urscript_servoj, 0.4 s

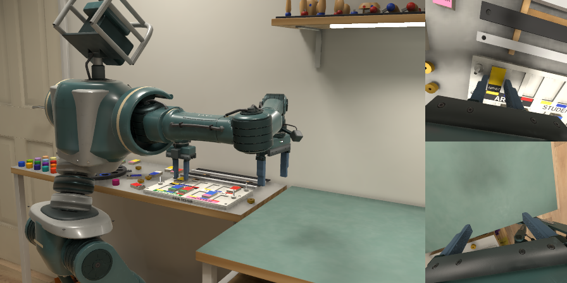R joints 105 84 -98 118 -86 95 -64, 361 -383 163, 1 -1 -100, -99 -14 0, 110. L joints 72 39 -83 101 75 -89 79, 452 153 38, 0 0 -100, 29 -96 0, 35. Torso joints 359. Base. Camera -618 -1192 514, 66 72 -19, 74 -68 1
servoj([1.8273, 1.4609, -1.7187, 2.0631, -1.5026, 1.6503, -1.1110]) # right
rq_move(0) # right
servoj([1.2535, 0.6796, -1.4399, 1.7705, 1.3154, -1.5452, 1.3756]) # left
rq_move(174) # left
set_torso([0.359])
set_base([0.000, 0.000, 0.0000])

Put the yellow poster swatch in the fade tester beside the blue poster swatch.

servoj([1.8275, 1.4602, -1.7185, 2.0633, -1.5024, 1.6508, -1.1100]) # right
servoj([1.3126, 0.8119, -1.3703, 1.8071, 1.4000, -1.6159, 1.2708]) # left
rq_move(162) # left
